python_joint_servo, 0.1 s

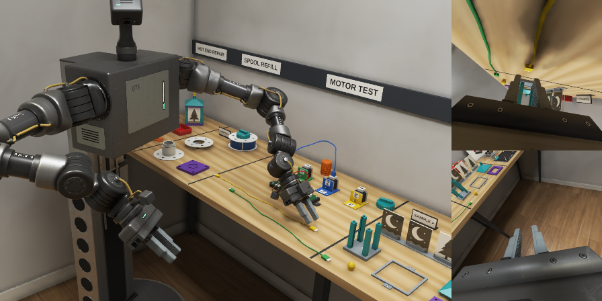R joints 106 84 -122 129 -27 -28 -77, 508 -406 995, 74 20 -64, 26 -97 0, 22. L joints 69 37 -101 95 -16 -38 99, 660 178 841, 71 -26 -66, 35 94 1, 26. Torso joints 750. Base. Camera 1020 -1119 1615, -44 81 -38, 87 48 3
right.servo_j([1.856, 1.461, -2.136, 2.256, -0.472, -0.485, -1.352])
right.gripper.move(0.022)
left.servo_j([1.211, 0.653, -1.762, 1.653, -0.277, -0.666, 1.721])
left.gripper.move(0.026)
torso.move(0.750)
base.move(0.000, 0.000, 0.000)

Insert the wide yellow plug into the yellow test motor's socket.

right.servo_j([1.856, 1.461, -2.136, 2.256, -0.471, -0.486, -1.353])
left.servo_j([1.183, 0.635, -1.783, 1.610, -0.220, -0.650, 1.688])
